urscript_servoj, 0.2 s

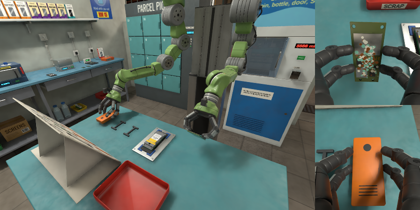R joints 26 -22 57 53 39 -58 70, 588 -358 904, 70 0 -72, 1 -100 1, 46, tips 18 -31 147, 18 31 147, -18 35 147, -18 -35 147. L joints -1 -42 59 81 17 -62 107, 539 186 955, 71 -2 -70, -2 -100 0, 43, tips 18 29 131, 18 -29 131, -18 -29 131, -18 29 131. Torso joints 816. Base. Camera 991 345 1357, -69 -54 -48, -59 81 -5
servoj([0.4499, -0.3815, 1.0027, 0.9204, 0.6795, -1.0118, 1.2249]) # right
rq_move(162) # right
set_thumb([0.018, -0.031, 0.147]) # right
set_index([0.018, 0.031, 0.147]) # right
set_middle([-0.018, 0.035, 0.147]) # right
set_ring([-0.018, -0.035, 0.147]) # right
servoj([-0.0229, -0.7277, 1.0246, 1.4120, 0.2910, -1.0745, 1.8616]) # left
rq_move(168) # left
set_thumb([0.018, 0.029, 0.131]) # left
set_index([0.018, -0.029, 0.131]) # left
set_middle([-0.018, -0.029, 0.131]) # left
set_ring([-0.018, 0.029, 0.131]) # left
set_torso([0.816])
set_base([0.000, 0.000, 0.0000])

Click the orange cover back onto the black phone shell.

servoj([0.3674, -0.4665, 1.0830, 0.9821, 0.6081, -1.0412, 1.3598]) # right
rq_move(159) # right
set_thumb([0.018, -0.032, 0.147]) # right
set_index([0.018, 0.032, 0.147]) # right
set_middle([-0.018, 0.030, 0.146]) # right
set_ring([-0.018, -0.029, 0.147]) # right
servoj([-0.0217, -0.7290, 1.0250, 1.4133, 0.2923, -1.0745, 1.8602]) # left
rq_move(198) # left
set_thumb([0.018, 0.024, 0.129]) # left
set_index([0.018, -0.022, 0.128]) # left
set_middle([-0.018, -0.021, 0.129]) # left
set_ring([-0.018, 0.022, 0.128]) # left
set_base([0.000, 0.000, -0.0001])
